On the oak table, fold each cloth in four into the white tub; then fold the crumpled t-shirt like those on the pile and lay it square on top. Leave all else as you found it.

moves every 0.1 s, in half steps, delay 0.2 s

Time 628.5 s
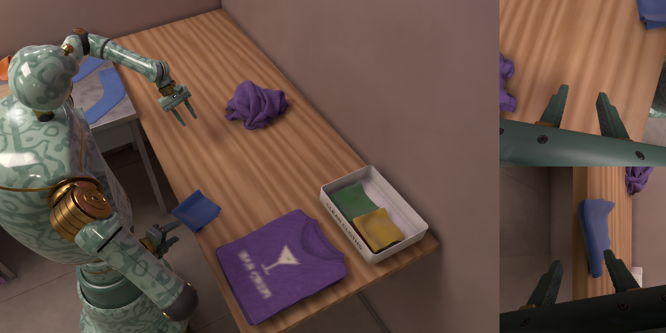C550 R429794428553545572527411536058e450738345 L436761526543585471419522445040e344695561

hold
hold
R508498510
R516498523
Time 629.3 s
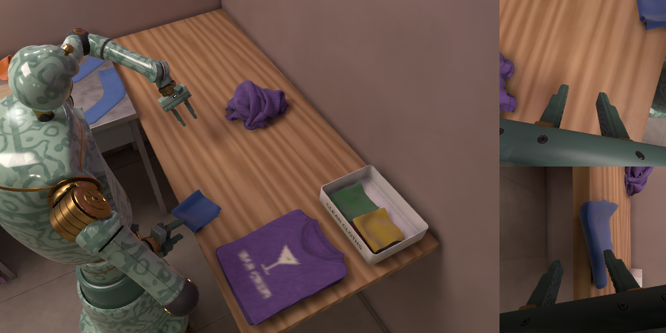C550 R432796433554544572526410535058e450740348 L436761526543586471419522445040e344695561

R518498530e513498524
R517496529500500500476e513498524
R505490513
R498486499500500500477
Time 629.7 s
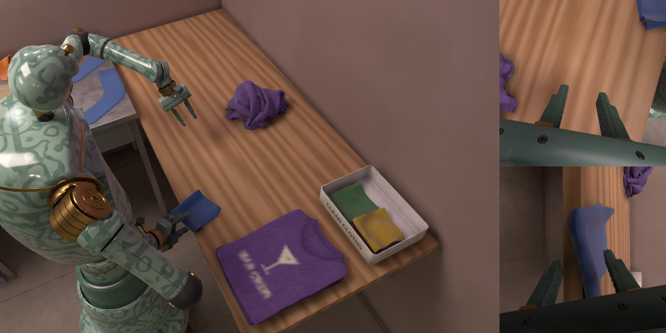C550 R436796439554544572526410535052e452740353 L436761526543586471419522445040e344695561

R496490495
R501494496501500498493
R497504493500500500493
R496506492
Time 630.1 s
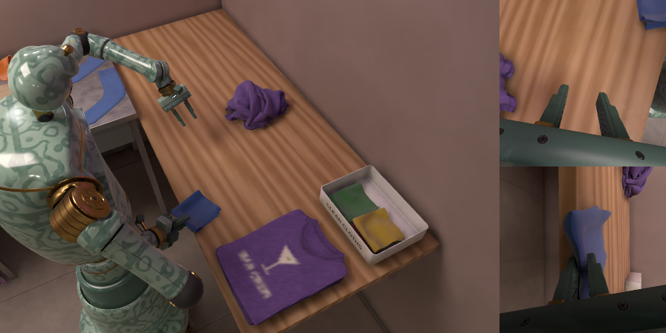C550 R435794439554544572526410535006e453740353 L436761526543585471420522445040e344695561

R496500495500500500495
R498494499
hold
hold
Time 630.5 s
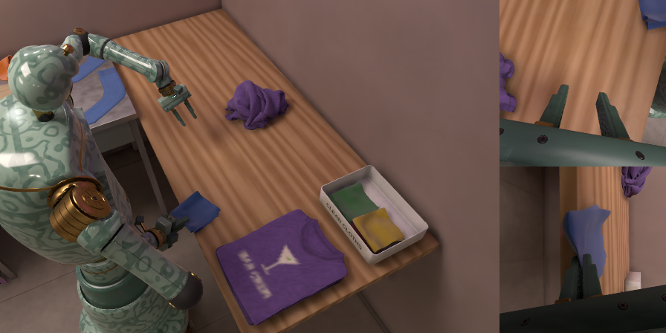C550 R435794439554544572526410535003e453740352 L436761526543585471420522445040e344695561

hold
R503492502
R507482505
R507476507
R507476507
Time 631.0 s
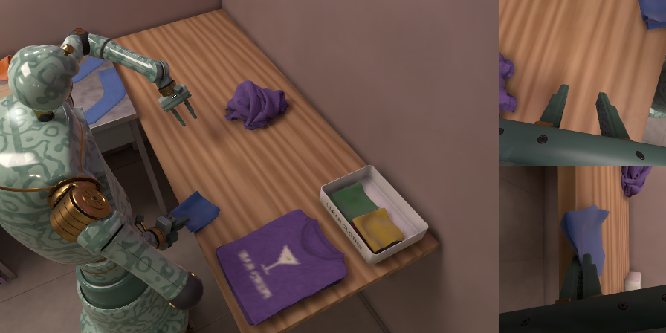C550 R436793439554544572526410535003e453740352 L436761526543585471419522445040e344695561

R507476507
R511476508e512488504
R523470509499504502500e519482504
R536462508495506504500
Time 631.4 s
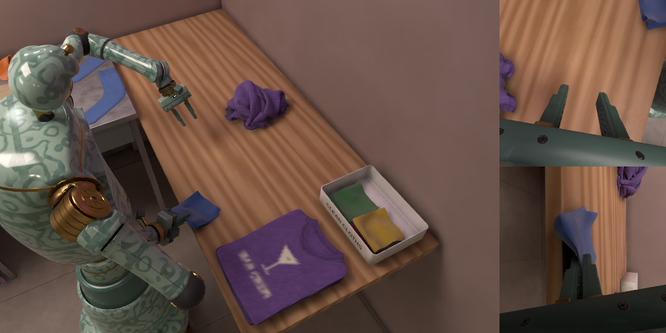C550 R437788440554544572527410536003e454738352 L436761526543585471419522445040e344695561

R542458510494508505500
R542458510493508507500
R543460508493508507500
R543458508494508505500
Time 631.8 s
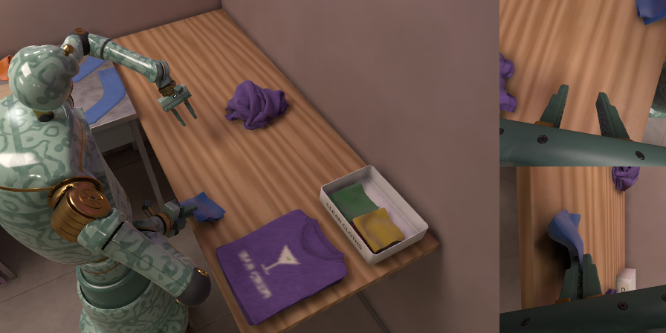C550 R444782442555548569530412537003e458733352 L436761526543585471419522445040e344695561

R542458510494508505500e523470506
R542458510493508507500e523466509
R542458510493508507500e521468508
R544458507494510505500e520468507
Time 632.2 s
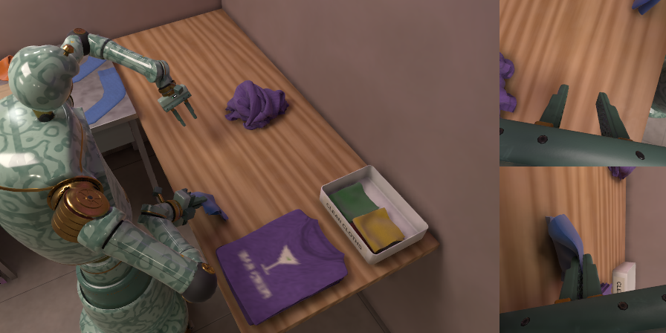C550 R454772444556554562537416540003e463727352 L436761526543585471420522445040e344695561

R554462496495516507500
R566464485494522508500
R573468480494524508500
R573468480496526509500
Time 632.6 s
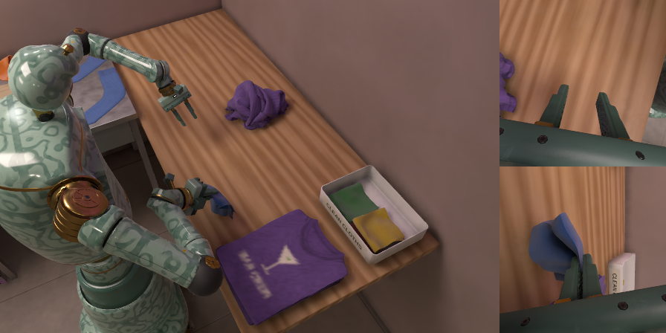C550 R465764445559560554545420540003e467720353 L436761526543585471419522445040e344695561

R573466480496526509500
R574466478496526509500
R571466479494526508500
R572466477494526508500e513464502
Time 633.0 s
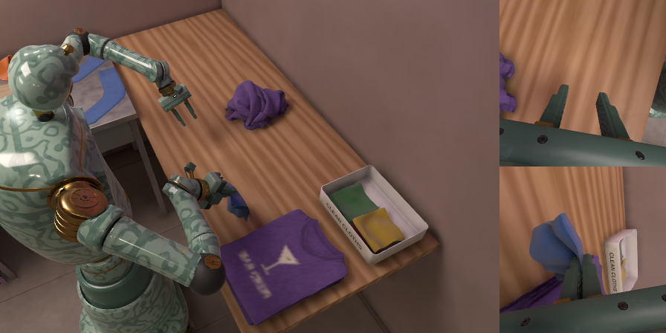C550 R480758441563566541556425534003e469714351 L436761526543585471419522445040e344695561

R569468478497526508500e512464504
R571466479497526508500
R571466479496526509500
R564468482494524508500
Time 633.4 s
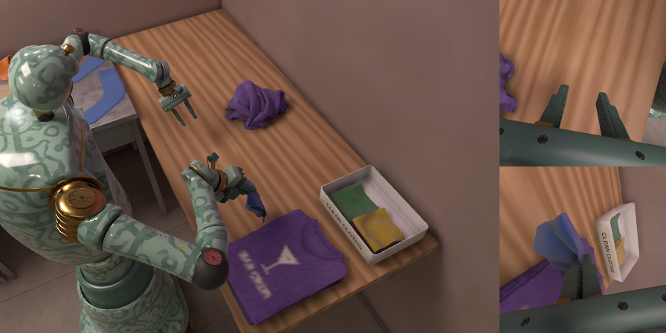C550 R495751436566571527566429524003e471707350 L436761526543585471419522445040e344695561

R538480488497516505500
R513490495
hold
hold
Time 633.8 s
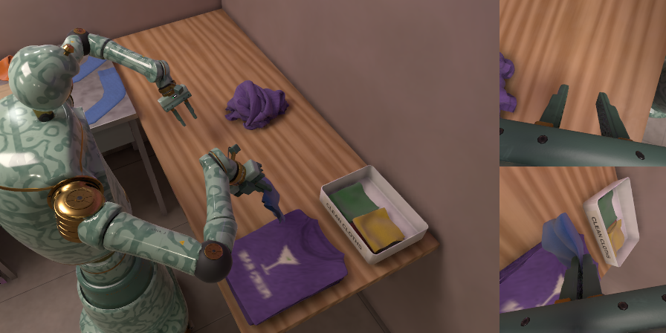C550 R506746433565575515573433517003e473702352 L436761526543586471419522445040e344695561

hold
B501497505
B505488518
B510476535
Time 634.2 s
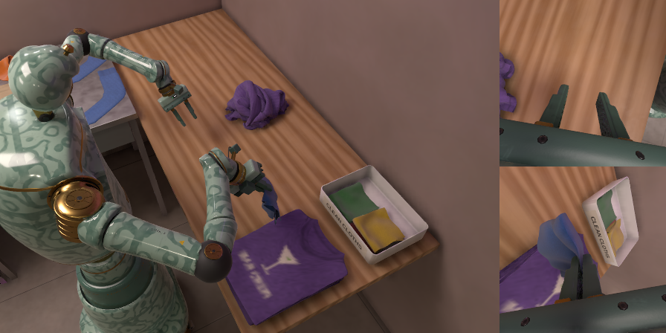C550 R506746433565574515572433517003e473702353 L436761526543585471420522445040e344695561

B514466550
B518458561
B520454567
B520455568
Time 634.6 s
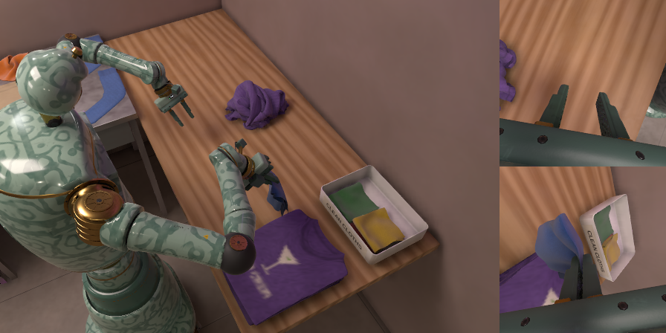C550 R513746442563574522570433525003e487702357 L433761527546585477426522436040e339695553

B519458563
B515464552
B510474537
L497498500501500498500 B505487519
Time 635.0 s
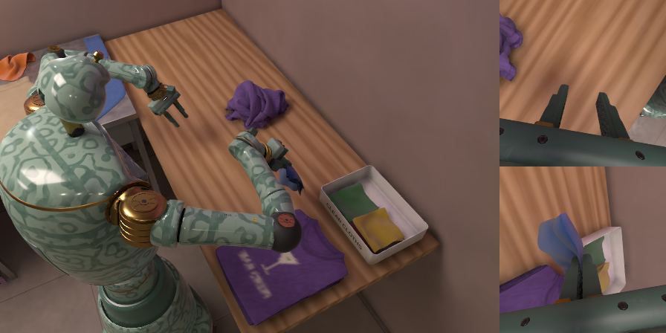C550 R523746459558574534564433538003e513702371 L428761527550586486440522424040e331695534

L494500501
hold
hold
hold
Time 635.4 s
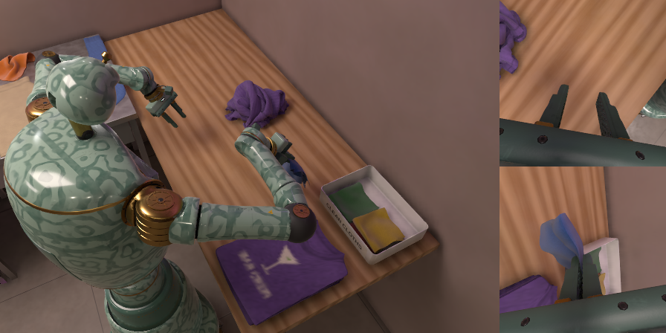C550 R525746464556574537562433541003e522702376 L426761527551585489444523421040e329695527

L501498498
hold
hold
hold
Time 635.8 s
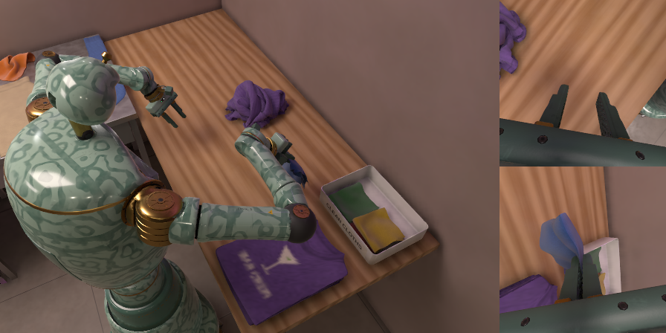C550 R525746463556574537562433541003e522702376 L426761526551585489444523421040e329695527

hold
hold
R537498496499500502500
R575498491498500503500
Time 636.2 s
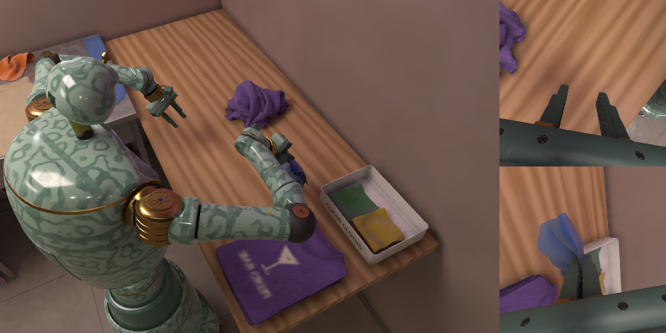C550 R525746463556574537562433541003e522702376 L426761526551585489444523421040e329695527

R594498488497500505500
R591498488497498505500
R590498490498498503500
R590496490499500504500
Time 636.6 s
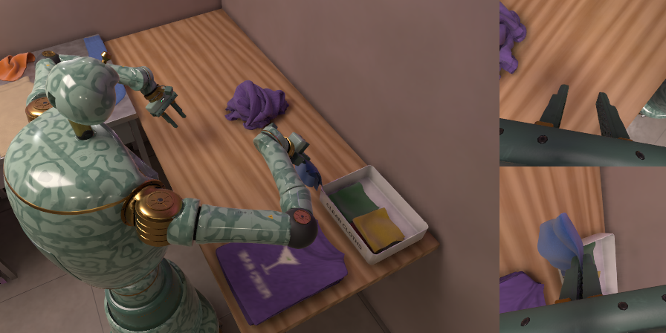C550 R537746462554576535564435542003e522700372 L426761526551585489444523421040e329695527

R591498488498500506500
R591498488497500505500
R590498490498500503500
R590498490498500503500
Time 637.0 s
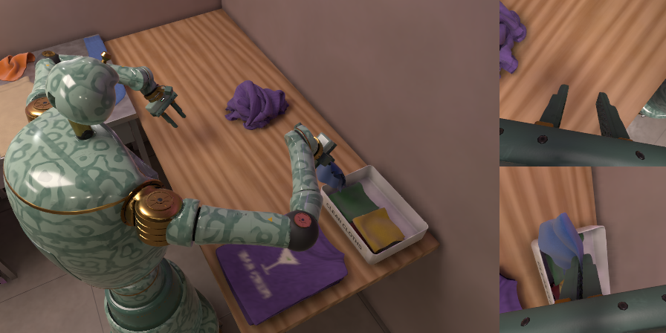C550 R559746460551579534566439544003e522699370 L426761526551585489444523421040e329695527

R590498490498500503500
R588498489498498503500
R590498490498500503500
R585496491498500503500
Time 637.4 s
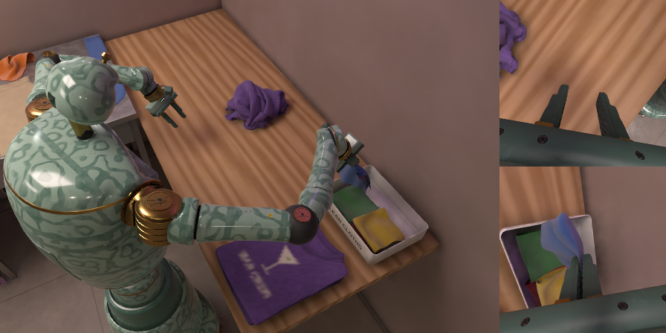C550 R578746459548581532568442545003e522699374 L426761526551585489444523421040e329695527

R552498492
R518498495500500500500
R501498498
hold
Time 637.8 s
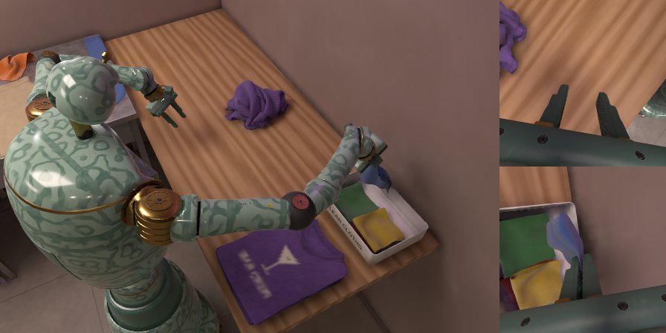C550 R592746457546583531569444546003e522698383 L426761527551585489444523421040e329695527

hold
hold
hold
hold
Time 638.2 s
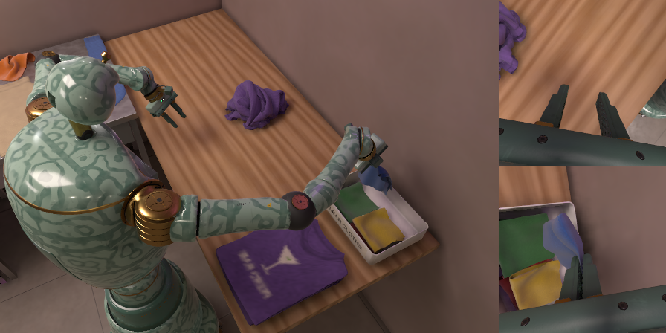C550 R592746457547583531569444546003e522698383 L426761527551585489444523421040e329695527

hold
hold
hold
hold
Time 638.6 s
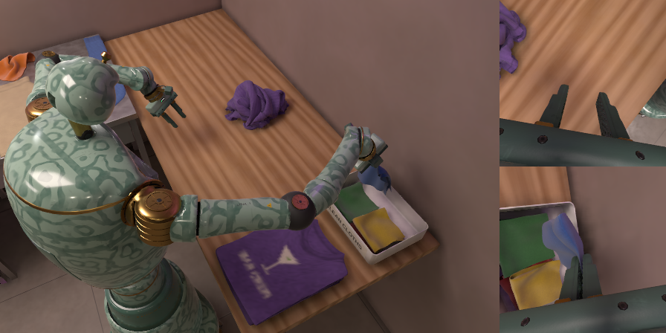C550 R592746457547583531569444546003e522698383 L426761526551585489444523421040e329695527

hold
hold
hold
hold
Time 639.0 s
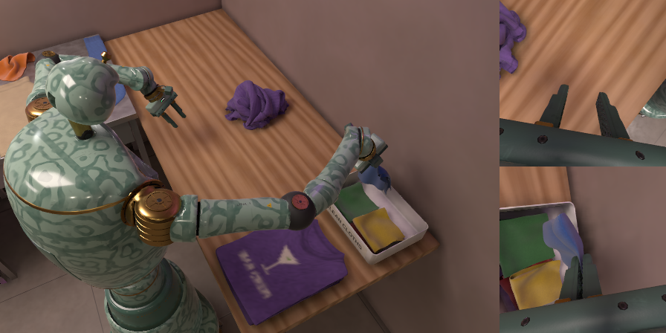C550 R592746457547583531569444546003e522698383 L426761526551585489444523421040e329695527

hold
hold
hold
R505520503
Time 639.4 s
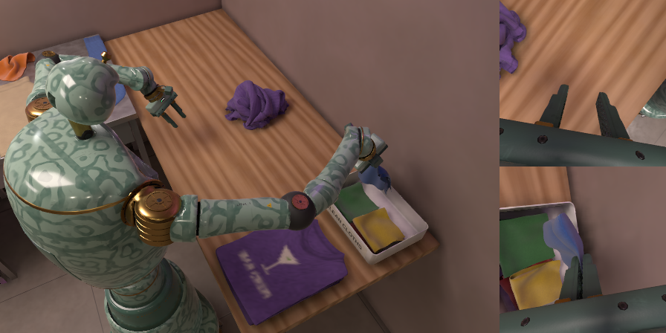C550 R592746457547583531569444546003e522698383 L426761526551585489444523421040e329695527

R511540505501502498500
R513550506503502495500
R513548506
R511550505503502495500
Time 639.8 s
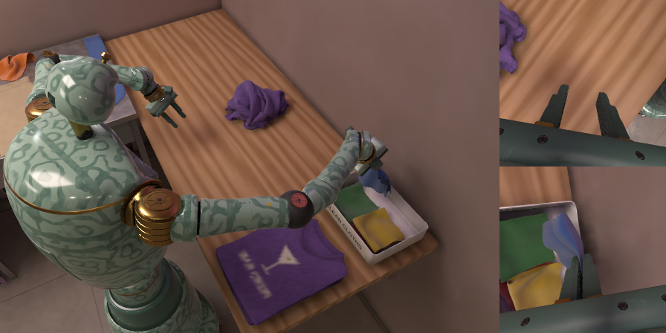C550 R593752458547582532569443545003e521700385 L426761527551585489444523421040e329695527

R509546504
R501538498501500496500
R491526496501500496500e502506487
R487522491
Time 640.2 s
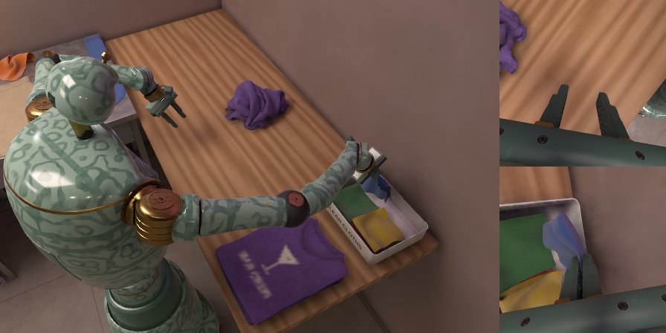C550 R596762459550580533567440544003e519705389 L426761527551585489444523421040e329695527

R486520492503500500500
R484520491
R481516492
R478516490
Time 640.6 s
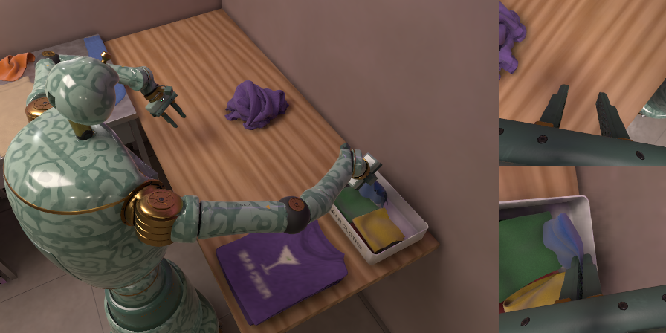C550 R593767458552579534566438543003e519707386 L426761526551585489444523421040e329695527

R478516490
R480516491
R481516489
R481518489499500502500
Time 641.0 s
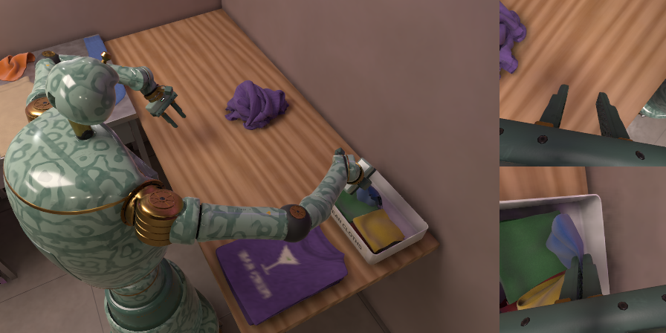C550 R589771456551579534566438543003e520708381 L426761526551585489444523421040e329695527

R481518489497500505500
R481518489495500507500
R480518491495500507500
R480518491497500505500
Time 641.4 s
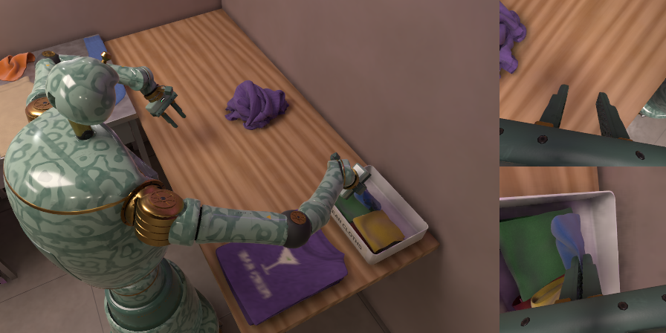C550 R585774453550580533568440544003e520710377 L426761526551585489444523421040e329695527

R480518491497500505500
R480518491495500507500
R482518490493500510500
R482518490492500511500
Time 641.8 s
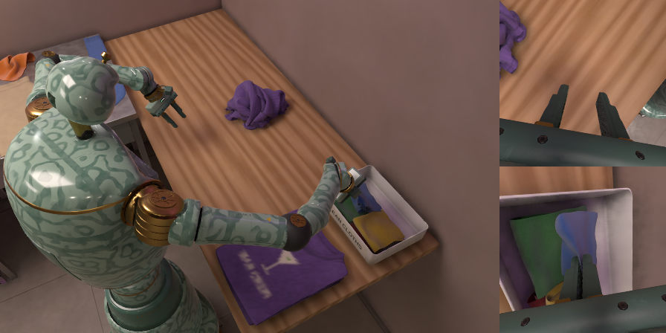C550 R581778452547583530570444545003e519711376 L426761526551585489444523421040e329695527

R482516490495500511500
R487510494
hold
R500500500499500502500
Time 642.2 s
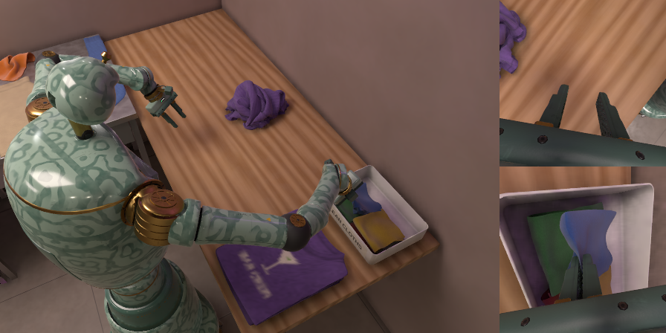C550 R577782450541587527573451547003e519711376 L426761527551585489444523421040e329695527

hold
hold
hold
R503482502502500497500
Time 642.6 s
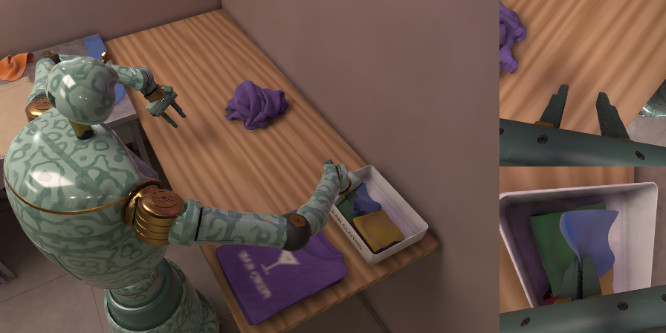C550 R577783450540588526574452547003e519711376 L426761527551585489444523421040e329695527

R509466504505500493500
R511458505505500493500
R511458505503500492500
R511460505503500492500
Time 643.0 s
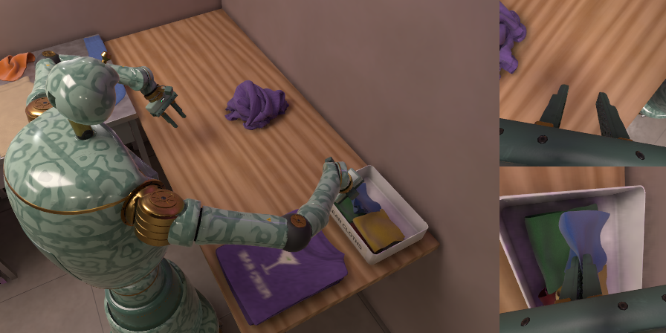C550 R578778450543586528572449546003e520710375 L426761526551585489444523421040e329695527

R511462505505500493500
R519462508503500495500
R525464510503500495500
R527466514503500495500
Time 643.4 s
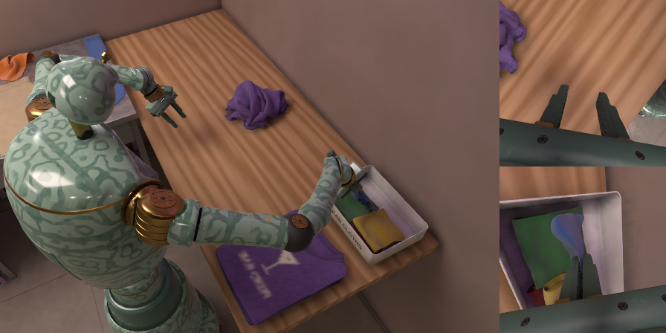C550 R581770452547583530570444545003e520708373 L426761526551585489444523421040e329695527

R527468514503500495500
R527468514503500495500
R528468512505500493500
R530480513505500493500
